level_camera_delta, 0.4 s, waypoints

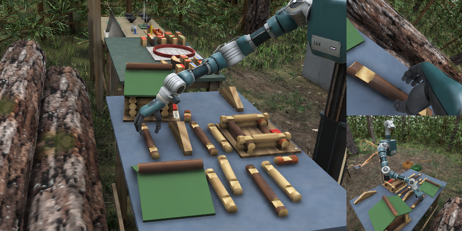R -70 729 1474, -1 100 0, -97 -1 -24, 49, tips 15 15 124, 21 79 125, 4 79 126, -12 79 122, -28 81 109. Base. Camera 789, 2 41 91, 100 -4 0

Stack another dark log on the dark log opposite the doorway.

R501533500500501499499t500500500i500500500r500500500l500500500
